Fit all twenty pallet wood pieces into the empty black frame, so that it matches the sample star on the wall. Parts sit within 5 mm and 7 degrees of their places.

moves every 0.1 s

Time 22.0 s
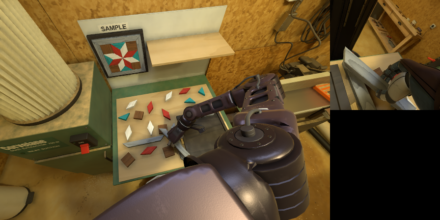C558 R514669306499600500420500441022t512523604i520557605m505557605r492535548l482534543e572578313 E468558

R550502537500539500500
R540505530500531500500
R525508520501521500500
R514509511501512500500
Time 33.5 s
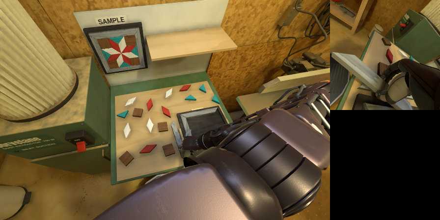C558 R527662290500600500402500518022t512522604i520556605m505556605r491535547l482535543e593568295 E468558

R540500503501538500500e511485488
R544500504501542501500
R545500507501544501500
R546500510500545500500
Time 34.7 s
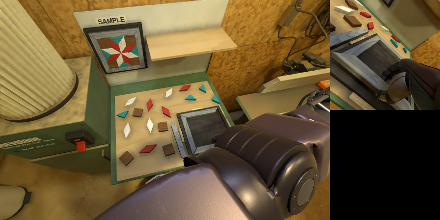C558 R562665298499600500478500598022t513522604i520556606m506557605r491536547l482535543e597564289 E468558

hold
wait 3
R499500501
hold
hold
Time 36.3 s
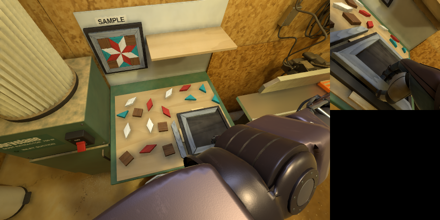C558 R562668298501600503479497598022t513522604i520556606m506556605r491536547l482535543e598567287 E468558

R498505501
R499505500
R499505500
R499504499
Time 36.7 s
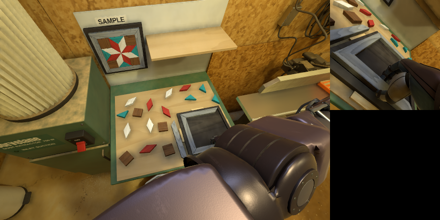C558 R562670298501600503479497598022t513522604i520556606m506557605r491536547l482535543e598569285 E468558

R499502499
hold
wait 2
Rt501511497i499494498m499495498
R499498500t500499500i500499500m500499500
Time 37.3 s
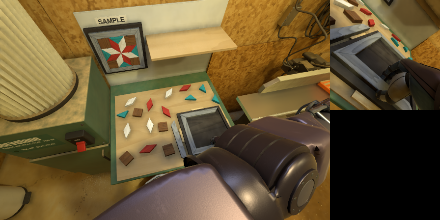C558 R562671298501600503480497598023t513521604i520556605m506557605r491536547l482535543e598570285 E468558

R499497500t500498500i500502500m500502500
R499495500t500497500i500504500m500504500
R499492500t500495500i500507500m500507500r500500501l500500501
R498488500t500496500i500505500m500505500r500499504l500499503
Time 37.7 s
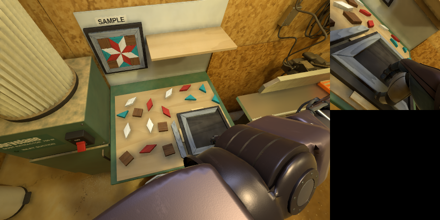C558 R562668298501600503479497598034t512516605i520562606m506562606r491536548l482535544e598568286 E468558

R497484500t500498500i500502500m500502500r500499503
R495483501r500498503l501498503
R488485501500499500500r500499503l501499503
R481489502500497500500m499500500r500499503l501499502
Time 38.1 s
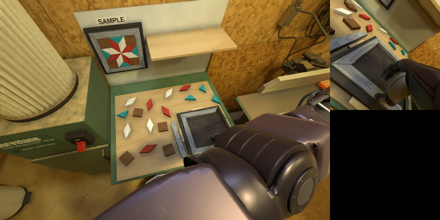C558 R559662298501600504479497598035t512515604i520563606m506563606r492534553l482533548e597563289 E468558

R471494504500495500500
R465498505500493500500r500500502l500500501
R460500505500490500500l500500501
R460500505500487500500l500500501
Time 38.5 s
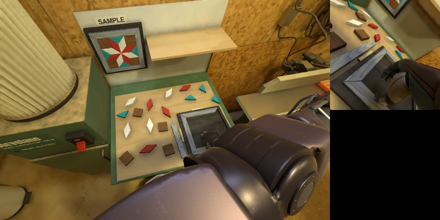C558 R546662300501600504468497595035t512515604i520563606m505563606r492534555l482533549e597568288 E468558

R460500505500485500500l500500501
R460500506500483500500
R460500505500480500500
R461500505500477500500
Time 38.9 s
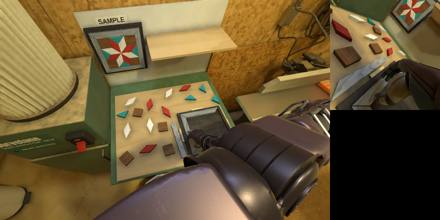C558 R530662302500600504446497584035t512515604i520563606m505563606r492534555l482533550e595575287 E468558

R461500505500475500500
R461499506499473499500
R460499505499470499500
R460500505499467499500
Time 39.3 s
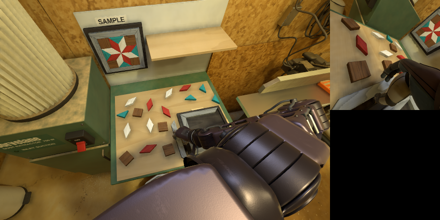C558 R515662304500600503419499558035t512515604i520563606m505563606r492534555l482533550e591580291 E468558

R461500505499465500500
R461500505499463500500
R462500506499461500500
R463500505499461499500
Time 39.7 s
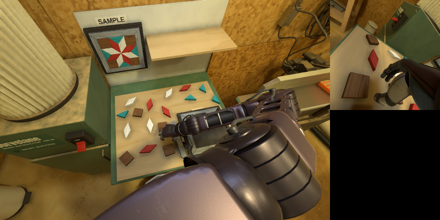C558 R500662306499600502401499511035t512515604i520563606m505563606r492534555l482533550e581582302 E468558

R465499505499461499500
R468499504499462499500e451485544
R471499505499464499500e449484539
R475500504499468499500
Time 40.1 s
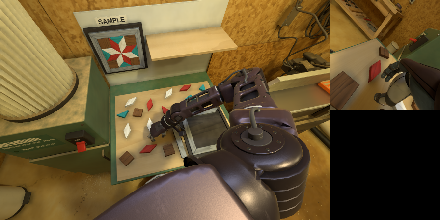C558 R488662308500600501407500463035t512515604i520563606m505563606r492534555l482533550e563578318 E468558

R480500502499474499500
R487499500499482499500
R493499499499490500500
hold
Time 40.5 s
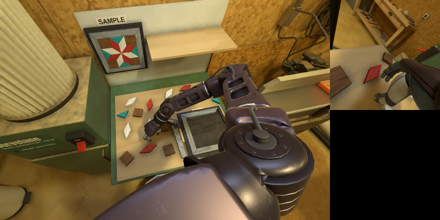C558 R484662308500600500418500443035t512515604i520563606m505563606r492534555l482533550e554577323 E468558

R499500498
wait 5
R500500499
hold
R500500499
hold
R500500499
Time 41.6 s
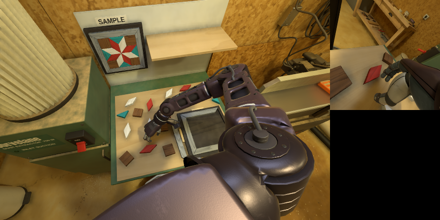C558 R484662308500600500418500443035t512515604i520563606m505563606r492534555l482533550e553578323 E468558

hold
B500500494
B499500480
B498500462
B498499446
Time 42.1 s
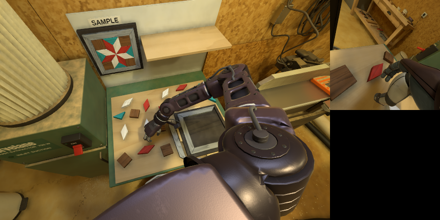C558 R484662308500600499418500443035t512515604i520563606m505563606r492534555l482533550e556578321 E468558

B498499436
B497499432
B497500433
B498500441
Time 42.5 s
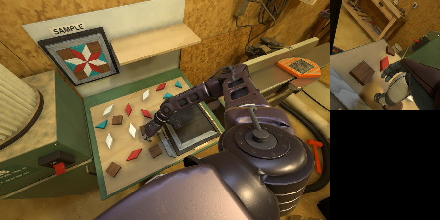C558 R484662308500600500418500443035t512515604i520563606m505563606r492534555l482533550e553578322 E468558

B498500452
B499499469
B500500486
hold
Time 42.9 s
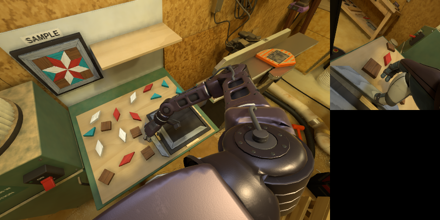C558 R484662308500600500418500443035t512515604i520563606m505563606r492534555l482533550e553578323 E468558

hold
hold
hold
R500502499
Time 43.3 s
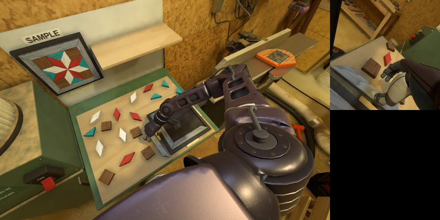C558 R484662308500600500418500443035t512515604i520563606m505563606r492534555l482533550e554578323 E468558

R500513500
R499524500
R499523501501500500500
R499515500
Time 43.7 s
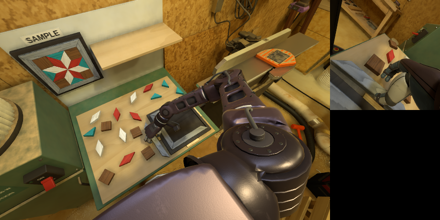C558 R484668308500600499418500443035t512515604i520563606m505563606r492534555l482533550e551582321 E468558

R500510500
R500509499
R500506499
R498502499
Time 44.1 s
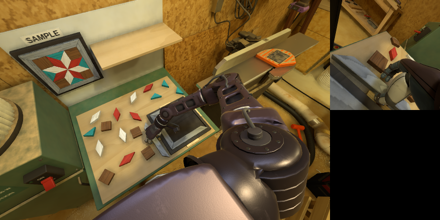C558 R484673308500600500418500443035t512515604i520563606m505563606r492534555l482533550e551585320 E468558

R495500496
R491500493
R492501494
R495502496t500501500
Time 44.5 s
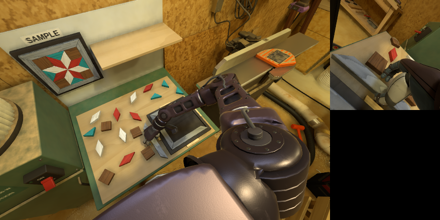C558 R482673307500600500418500443035t512515605i520563606m505563606r492534555l482533550e549585320 E468558

R499502499
hold
hold
hold
R500500499t500505500i500494500m500494500
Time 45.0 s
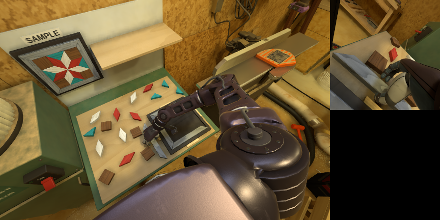C558 R481674307500600500418500443034t512516605i520562606m505563606r492534555l482533550e548586320 E468558

R500501499
Rt500505500i500494500m500494500
Rt500505500i500494500m500494500
Rt500499500i500499500m500496500
Rt501509498i499495498m500496498
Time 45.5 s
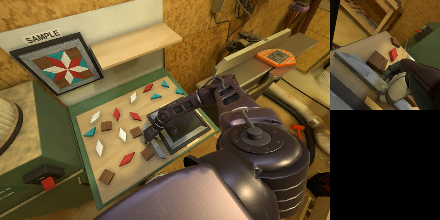C558 R482674307500600500418500443025t512519605i521557606m505556606r492534555l482533550e548586320 E468558

Rt502518495i498492497m500493496r500500498l501500498
Rt502525492i498489496m500491495
Rt502523492r500500497l501500498
Rt502523492i499488497m500490496l501500498
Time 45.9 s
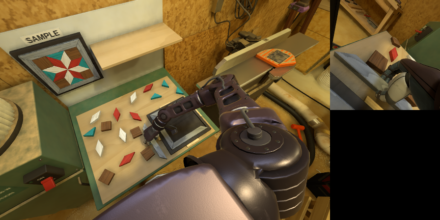C558 R482674307500600500418500443022t513521604i520556605m505556605r492534553l483533548e548586320 E468558

Rr500500498
R499498499t502522493m499489496r500500498l500500498
R499492499
R500485499r500500498l500500498
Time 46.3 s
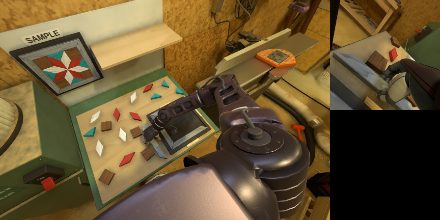C558 R481673307500600500418500443022t512521604i521556606m505556605r492534551l483533546e549585320 E468558

R500480500e505486506
R500479500r500501498l500501498e505484507
R502481501
R506483504
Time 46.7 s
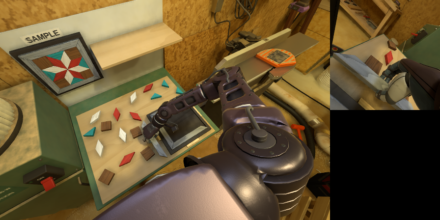C558 R482666307500600501418500443022t512521604i521556606m505556605r492534549l482533544e551580323 E468558

R515487510
R525491518t503522493r500501499l500501500
R539496528500501500500
R549498536
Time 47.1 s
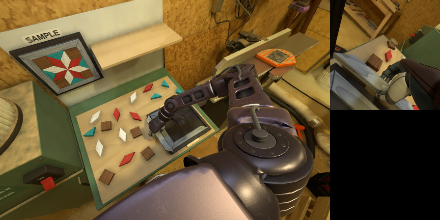C558 R491661314500600501418500443022t513521604i521556606m505556605r492535548l482534543e560576321 E468558

R555500540499502500500
R556500541e525492488
R557500541500502500500e518492492
R555500541
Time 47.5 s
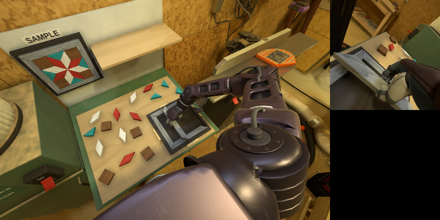C558 R513662330499600499416499445022t513521604i521556606m505556605r492535548l482534543e570573316 E468558

R555500540
R554500540500501499500
R545503533
R533506524500501499500
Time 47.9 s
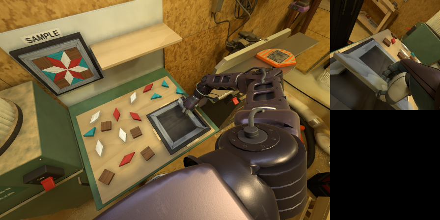C558 R534662345499600499415499447022t513521604i521556606m505556605r492535548l482534543e571575315 E468558

R519508514
R511509508
R504506503501500499500
hold
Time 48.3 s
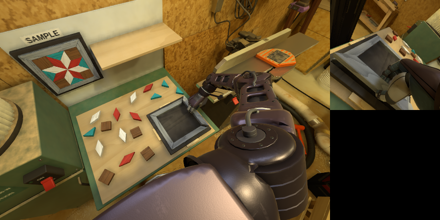C558 R540665350500600499415499447022t513521604i521556606m505556605r492535548l482534543e567579315 E468558

hold
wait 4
R499499499
hold
hold
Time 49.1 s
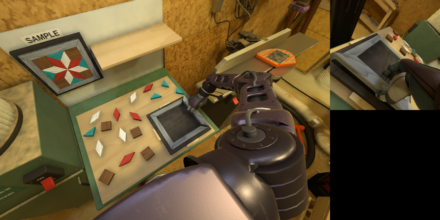C558 R540665350500600500415500447022t513521604i521556606m505556605r492535548l482534543e567579315 E468558

R498501499499499500500
R498503499498498499500
R498505499
R499507499
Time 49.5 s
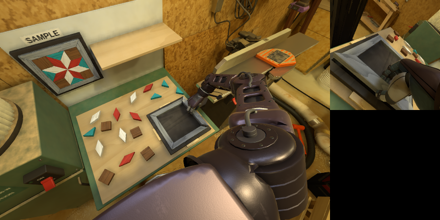C558 R539667350501600498416500446022t513521604i521556606m505556605r492535548l482534543e565580316 E468558

R498507498
R498506498
R498505498
R499505499
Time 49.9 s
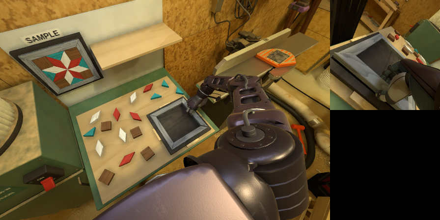C558 R539670349501600498416500446022t513521604i521556606m505556605r492535548l482534543e562583316 E468558

R499504499
R500503500
hold
hold
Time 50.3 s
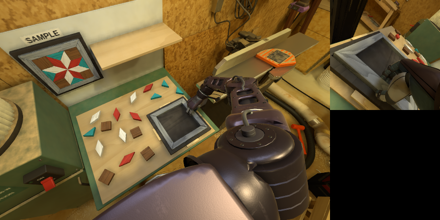C558 R539671350501600498416500446022t513521604i521556606m505556605r492535548l482534543e561584316 E468558

R500499499
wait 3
Rt502517495i498490497m500492497r500501499
R499498499t500506499i499497499m500497499r500501500
R499496499t500499500i500501500m500501500r500499500
R500494499t500497500i501503500m500503500r500499500
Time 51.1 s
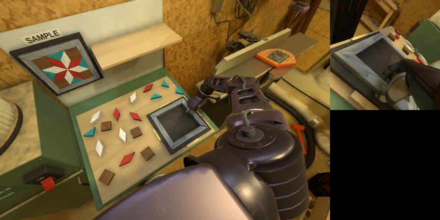C558 R539670350501600498416500446026t512519605i520557606m505557605r492535548l482535543e561584316 E468558

R500491499t500496500i500505500m500505500
R499487499t500485500i500516500m500516500r500500503l500499502
R496483498t500483500i500519500m500518500r500499503l500499505e512484502
R492482496r500499506l500499504e512482502
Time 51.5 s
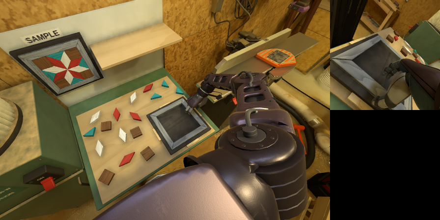C558 R538665349501600498416500446057t512504605i521575606m505574605r492534550l482533547e565580316 E468558

R481484492i499505499
R469489487500501500500l500500501
R452494481r500500502l500500501
R441497478500502501500l501500502
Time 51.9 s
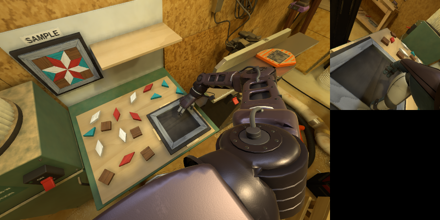C558 R525662344501600498416500446064t512501604i520577605m505577605r492534555l482533549e568575317 E468558

R434499475500502501500t500501500e486501507
R433499475501502501500e480502510
R433499474501502500500
R433499474501502500500
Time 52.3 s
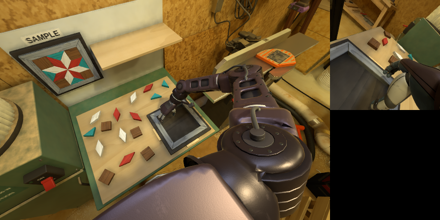C558 R499662335501600499414501449063t512501604i520577605m505577605r492534555l483533550e561576320 E468558

R433499474500502501500
R434499475500502501500e460506511
R433500474500502501500e454504511
R436500476501502500500e452503509
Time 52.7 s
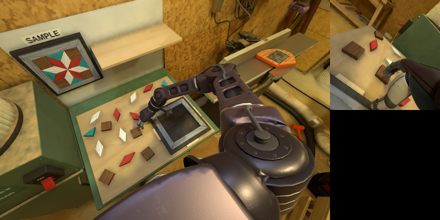C558 R473662325500600499413500451063t512501604i520577605m505577605r492534555l483533550e545578325 E468558

R446505479501502501500e456507504
R460510485
R476515490
R487516494500501500500
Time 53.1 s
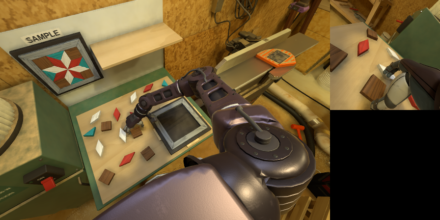C558 R459666320500600500412500453063t512501604i520577605m505577605r492534555l483533550e531582325 E468558

R495511497
hold
hold
hold
R500506500501500500500t500505500i500494500m500495500
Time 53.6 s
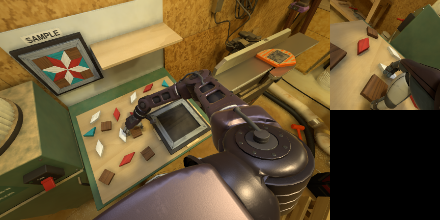C558 R458668320500600500412500453063t512502604i520577605m505577605r492534555l483533550e529584324 E468558

R499512500
R499514500501500501500t500505500i500494500m500495500
R500511500t500505500i500494500m500495500
R500507499i500495500m500495500
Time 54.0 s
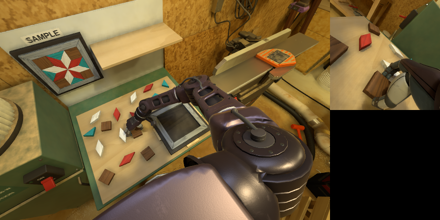C558 R458673320499600500412500453051t513507604i520570605m505571605r492534555l483533550e528588322 E468558

R500504499t501500500i500499500m500499500
Rt501507500i500497500m500498500
Rt501515499i500494500m500496499r500500498l500500498
Rt500519498i500492499m500493498
Rr500500497l500500498
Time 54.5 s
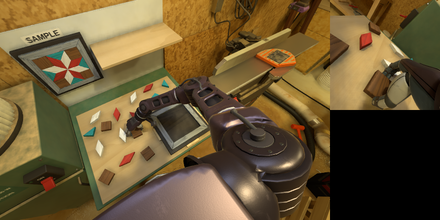C558 R458674320499600501412500453049t513508604i520569605m505570605r492534554l482533548e528589321 E468558

Rt501518498i499490499m500491499l500500498
Rr499500498
Rr499500498l500500498
R500498499
R500492499r500500498l500501498
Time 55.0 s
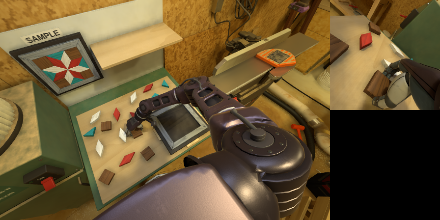C558 R458674320499600501412500453049t512508604i520569605m506569605r491534551l482533546e528589321 E468558

R500485499
R499480499r500501498l500501498
R500479499
R502480498e505483509
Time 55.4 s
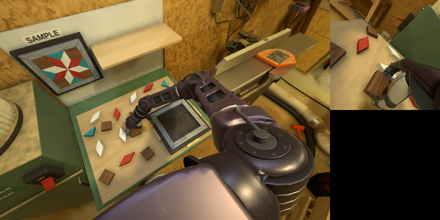C558 R458667320499600501412500453049t512508604i520569605m506569605r492534548l482535544e530584324 E468558

R507483498
R518488497500499499500r500501499
R530492496
R545495494500498500500
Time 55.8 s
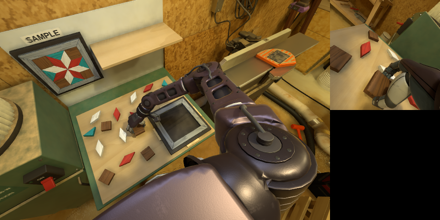C558 R464662319500600501412500453049t512508604i520569605m506569605r492535548l482535543e536578326 E468558

R556498492500498500500
R563500491500497500500e554491490
R565500492e553490486
R564500492499498500500e551490483
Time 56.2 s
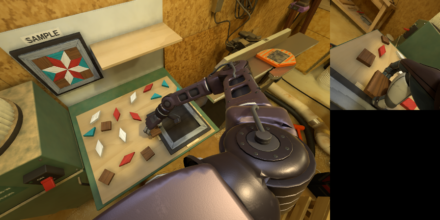C558 R487662317499600501413500450049t512508604i520569605m506569605r492535547l482535543e556575323 E468558

R561501492499498500500
R551504493
R538507495500498499500
R524510497
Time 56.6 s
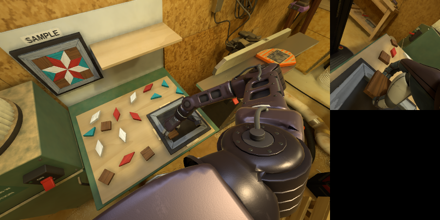C558 R508663314499600501415500448049t512508604i520569605m506569605r492535547l482535543e571572316 E468558

R513510498
R505507499
hold
hold
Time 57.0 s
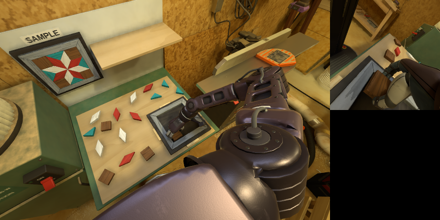C558 R512666314500600501415500447049t512508604i520569605m506569605r492535547l482535543e572573315 E468558

R499500499
Rt503518498r500501499
hold
hold
R498500500
